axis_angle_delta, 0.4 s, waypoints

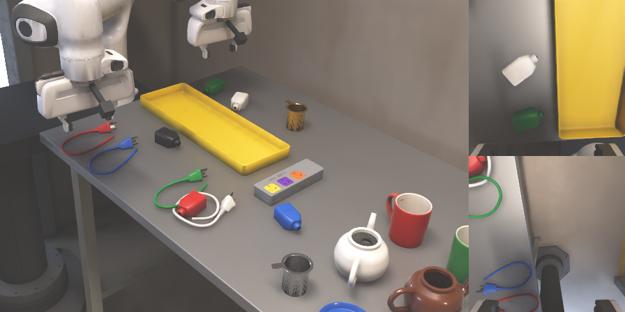R 629 31 217, 0 0 -100, 0 -100 0, 80. L 393 545 185, 0 0 -100, 0 -100 0, 80. Camera 1733 -436 861, -67 52 -53, 60 80 4

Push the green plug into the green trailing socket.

right position: 0.1 0.7 -0.5; rotation: -0.01 -0.20 0.98 2.6; gripper: 4.0
left position: -0.3 0.1 -0.3; rotation: 0.02 0.36 0.93 2.7
